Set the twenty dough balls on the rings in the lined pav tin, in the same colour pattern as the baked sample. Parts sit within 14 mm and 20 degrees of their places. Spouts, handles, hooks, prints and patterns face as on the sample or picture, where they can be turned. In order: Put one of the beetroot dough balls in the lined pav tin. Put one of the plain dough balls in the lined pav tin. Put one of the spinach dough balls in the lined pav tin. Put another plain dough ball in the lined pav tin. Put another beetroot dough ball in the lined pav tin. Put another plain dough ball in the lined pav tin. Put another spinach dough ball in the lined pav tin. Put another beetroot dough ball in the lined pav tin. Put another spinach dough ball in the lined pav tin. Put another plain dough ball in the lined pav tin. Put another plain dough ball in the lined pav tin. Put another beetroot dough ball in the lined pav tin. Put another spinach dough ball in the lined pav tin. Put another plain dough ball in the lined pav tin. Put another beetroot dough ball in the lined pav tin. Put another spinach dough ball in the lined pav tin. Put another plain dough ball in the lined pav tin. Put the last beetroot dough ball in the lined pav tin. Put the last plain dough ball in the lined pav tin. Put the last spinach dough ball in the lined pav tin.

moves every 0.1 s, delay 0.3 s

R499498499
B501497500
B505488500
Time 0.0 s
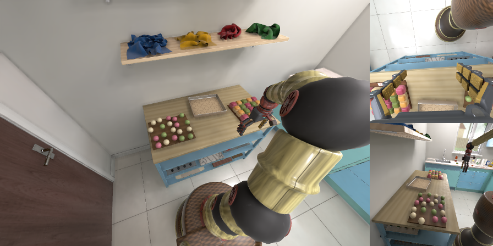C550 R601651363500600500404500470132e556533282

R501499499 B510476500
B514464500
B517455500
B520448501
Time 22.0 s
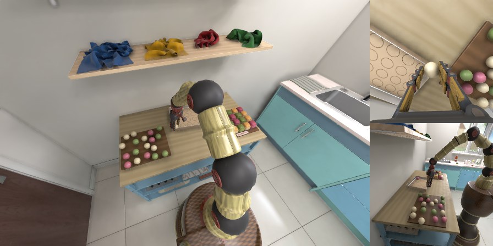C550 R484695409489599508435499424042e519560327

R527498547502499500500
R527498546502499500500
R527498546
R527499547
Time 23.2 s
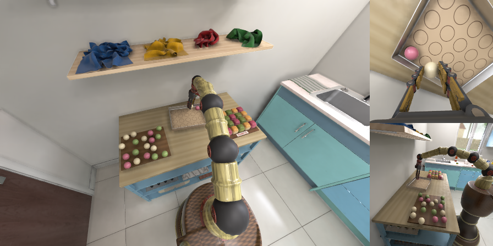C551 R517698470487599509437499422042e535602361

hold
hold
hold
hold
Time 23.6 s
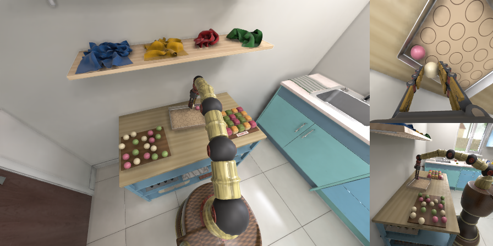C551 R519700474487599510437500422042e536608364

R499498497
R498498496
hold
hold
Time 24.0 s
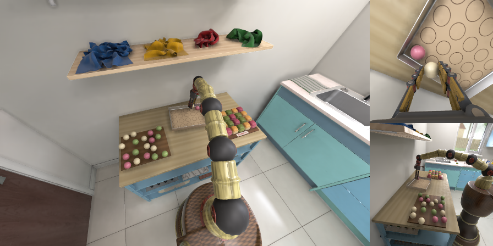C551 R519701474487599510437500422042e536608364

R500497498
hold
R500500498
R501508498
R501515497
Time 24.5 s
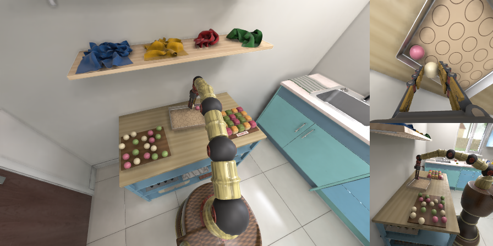C550 R518701473487599510437500422042e536607363

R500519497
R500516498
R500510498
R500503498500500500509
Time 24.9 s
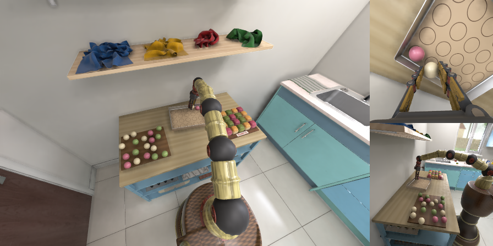C550 R519705473487599510437500422042e536610364

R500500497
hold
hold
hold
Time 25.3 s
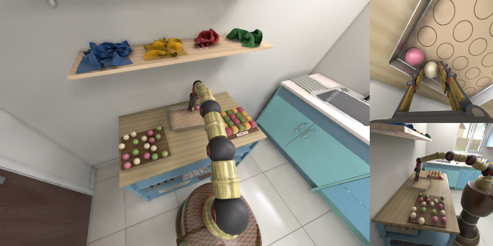C551 R519710473487599510437500422042e536613365

hold
hold
hold
hold
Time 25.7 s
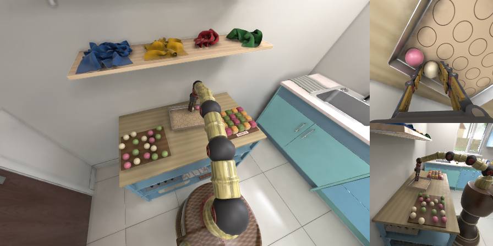C550 R519710473487599510437500422051e536613365

hold
R500490498
R499481498
R497471496
R492468491500500500505
R480472481
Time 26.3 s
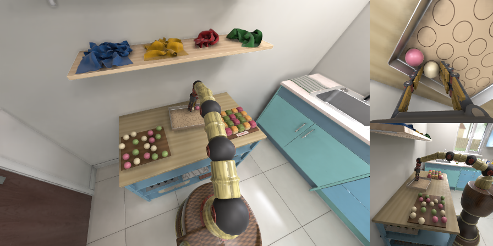C551 R519709473487599510437500422051e536612364

R468482471500501499500
R462490466
R461494466
R462497466498500500500
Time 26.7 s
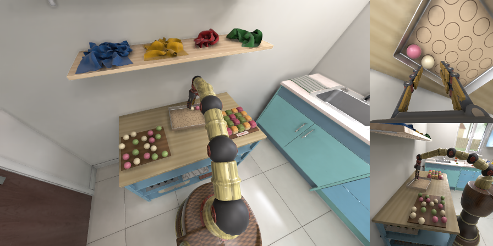C551 R514698470487599510437500422051e533601361

R463497466
R463498466499501500500
R462498466
R462498466499500499500
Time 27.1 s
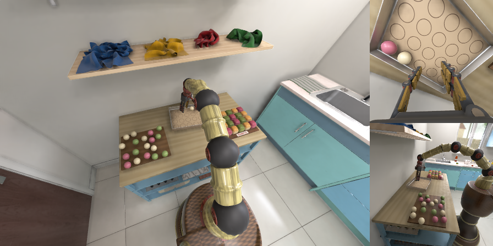C550 R498695456488599510436500423056e526587353

R463498466
R463498466499501500500
R463498467499501500500
R463498467
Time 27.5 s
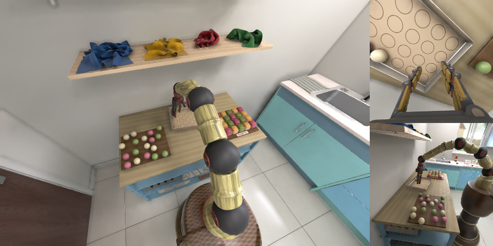C550 R481695441489599510436501423056e517579345

R463499467499500500500
R464500466
R465501467499500500500
R471502473
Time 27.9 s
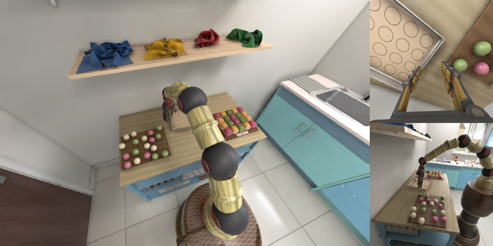C550 R465696427490599509435501424056e509574337

R479504480
R489504489
R497502496
hold
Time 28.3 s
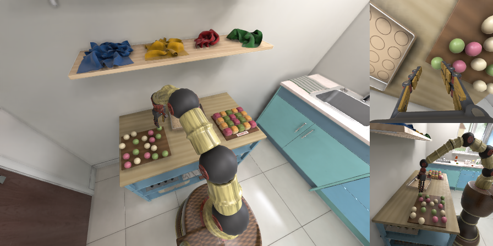C550 R449697414491599509435501424056e501572331

hold
R501498499500501500500
hold
hold
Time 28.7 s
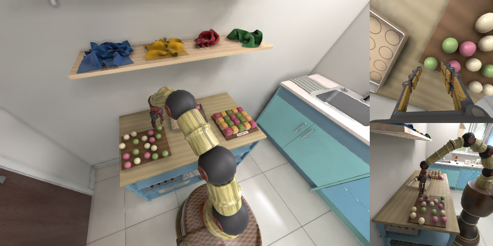C550 R446699411491599508435500424056e500572330

hold
hold
hold
R503498500
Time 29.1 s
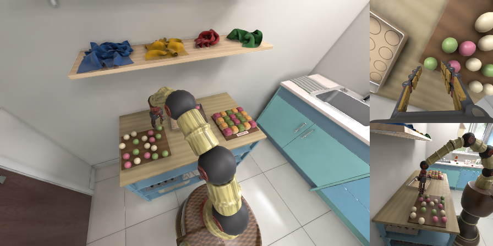C550 R446699411491599508434500425056e499572330

hold
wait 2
R502505499
R502514500
R502519500
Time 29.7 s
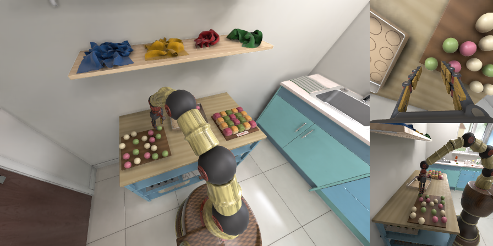C550 R447699411491599508434500425056e500572330

R502518499
R502511499
R501505499
R501500499
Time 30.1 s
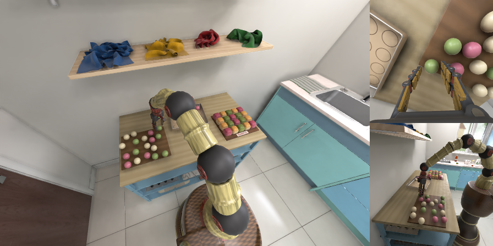C550 R447704411491599508434500425056e499575332

hold
R501498499500500500489
hold
hold
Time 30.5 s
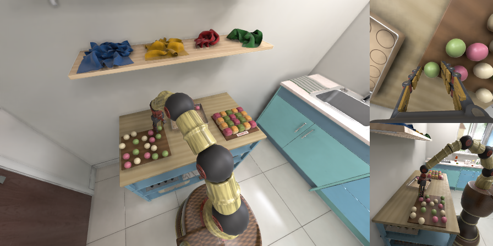C550 R447708411491599508434500425056e498577333

hold
hold
hold
hold
R501498499500500500497
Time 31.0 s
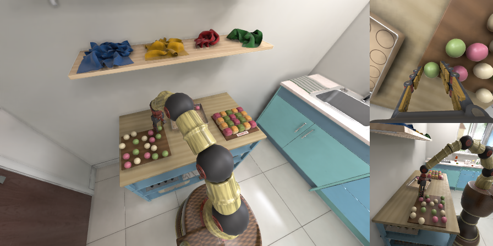C550 R447708411491599508434500425047e498577333

hold
hold
hold
hold
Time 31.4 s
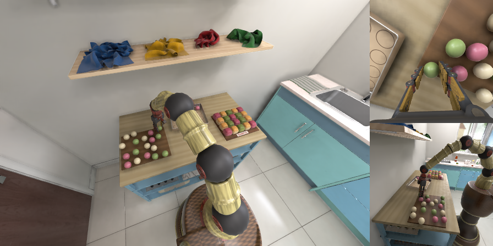C550 R447708411491599508434500425044e498577333

hold
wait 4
R502489500
R502480501
R506472505
